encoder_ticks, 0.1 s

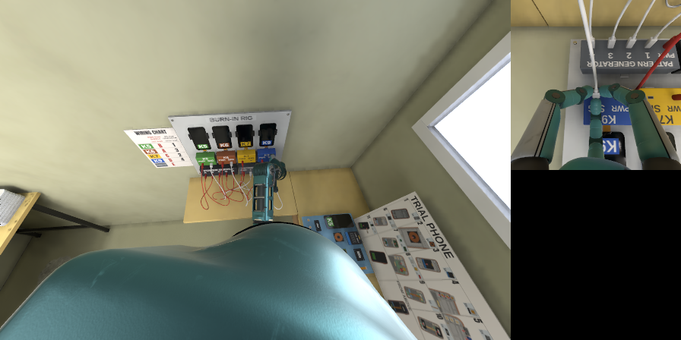R joints -20 10 98 -32 -79 -53, 580 135 206, 69 33 -64, -9 92 38, 12, tips 0 -14 152, 13 7 151, -13 8 151. Torso joints 828. Base. Head 22 57. Camera 95 26 909, 50 20 -84, 37 -93 0
1819,2166,3160,1688,1145,1450,12,0,-14,152,13,7,151,-13,8,151,828,0,0,2048,2298,2700

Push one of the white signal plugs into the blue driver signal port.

1823,2141,3176,1689,1196,1481,0,1,-7,149,6,-2,146,-10,6,149,828,0,0,2048,2297,2700
